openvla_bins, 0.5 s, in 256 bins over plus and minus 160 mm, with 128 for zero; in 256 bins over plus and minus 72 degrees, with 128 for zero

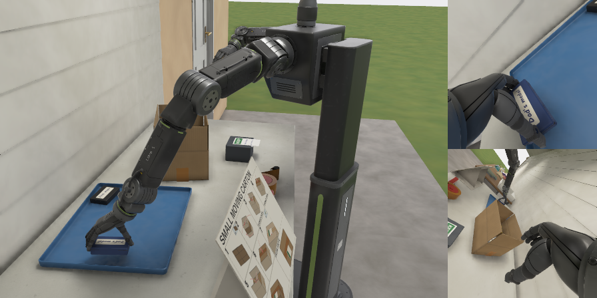R -3 -375 1861, -33 93 19, -46 1 -89, 70, tips 13 -2 104, 17 80 105, 4 81 105, -10 82 102, -23 82 89. L -316 264 1112, -1 92 39, 100 1 1, 81, tips 15 18 100, 18 -91 102, 3 -91 105, -11 -90 102, -24 -86 87. Base. Camera 746, 1 -92 -40

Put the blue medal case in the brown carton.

128 128 128 128 128 128 221 128 128 128 128 128 128 128 128 128 128 128 128 128 128 128 121 57 157 128 137 133 255 127 130 128 128 129 128 128 128 128 128 129 128 128 128 128 128 128 128
